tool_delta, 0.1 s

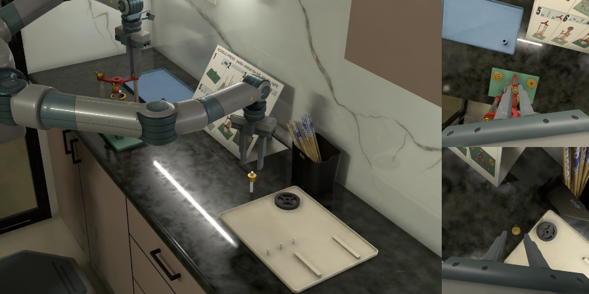R 110 1025 1589, 0 100 0, 88 1 -47, 47. L -300 917 2013, 0 100 0, 80 0 -59, 16. Base. Camera 1140, 1 52 85, 100 -1 0

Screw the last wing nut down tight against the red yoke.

R500500500 L500501500500500502484 B500500500
